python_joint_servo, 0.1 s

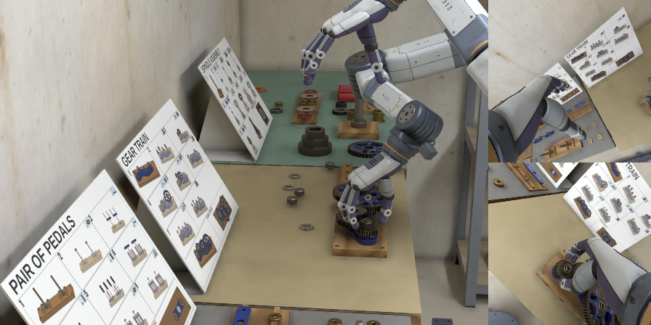R joints 73 4 -100 114 33 -90 96, 391 119 68, 0 0 -100, 96 30 0, 43, tips 15 18 124, 24 76 125, 6 76 125, -10 41 61, -22 40 56. L joints 99 75 -55 119 88 -100 42, 440 337 417, 0 0 -100, -100 0 0, 96, tips 15 12 123, 21 -106 124, 4 -106 125, -13 -107 122, -28 -104 102. Torso joints 710. Base. Camera 415 1651 727, 14 -93 -33, -99 -14 -2
right.servo_j([1.282, 0.072, -1.753, 1.981, 0.582, -1.566, 1.669])
right.gripper.move(0.043)
right.move_thumb(0.015, 0.018, 0.124)
right.move_index(0.024, 0.076, 0.125)
right.move_middle(0.006, 0.076, 0.125)
right.move_ring(-0.010, 0.041, 0.061)
right.move_little(-0.022, 0.040, 0.056)
left.servo_j([1.727, 1.302, -0.957, 2.080, 1.528, -1.753, 0.735])
left.gripper.move(0.096)
left.move_thumb(0.015, 0.012, 0.123)
left.move_index(0.021, -0.106, 0.124)
left.move_middle(0.004, -0.106, 0.125)
left.move_ring(-0.013, -0.107, 0.122)
left.move_little(-0.028, -0.104, 0.102)
torso.move(0.710)
base.move(0.000, 0.000, 0.000)

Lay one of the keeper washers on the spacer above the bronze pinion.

right.servo_j([1.288, 0.071, -1.749, 1.985, 0.589, -1.569, 1.669])
right.move_thumb(0.014, 0.018, 0.124)
right.move_middle(0.007, 0.076, 0.125)
right.move_ring(-0.010, 0.041, 0.063)
right.move_little(-0.022, 0.040, 0.058)
